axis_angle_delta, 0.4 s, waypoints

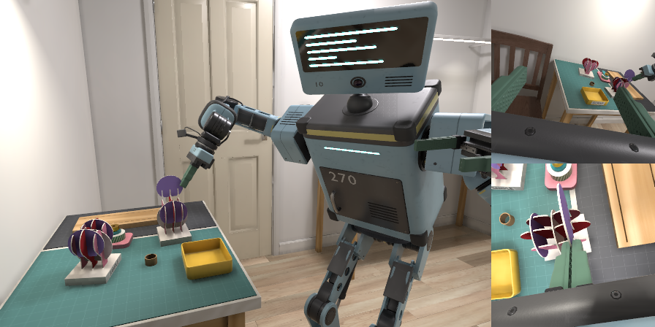R 508 -373 960, 51 -21 -84, -37 -93 0, 1. L 410 286 1117, 74 -67 -7, -66 -74 10, 110. Base. Camera 992 419 1205, -67 -71 -20, -72 69 -1

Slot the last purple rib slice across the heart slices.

right position: 0.0 0.0 -3.5; rotation: 0.06 0.27 0.96 0.1; gripper: 0.0
base: 0.0 0.0 0.0
